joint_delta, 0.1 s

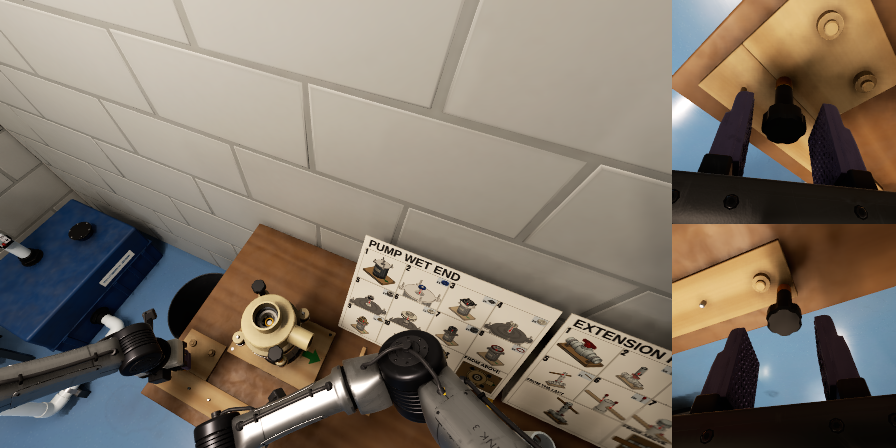R joints 47 -12 -110 87 48 -82 145, 208 180 103, 0 0 -100, -58 -82 0, 44. L joints 56 61 -108 99 59 -47 -113, 361 383 67, -1 0 -100, 25 -97 0, 44. Torso joints 519. Base. Camera 230 -1 876, 54 -1 -84, -2 -100 0

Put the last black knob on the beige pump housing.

L500501500501499500500476 B500500500
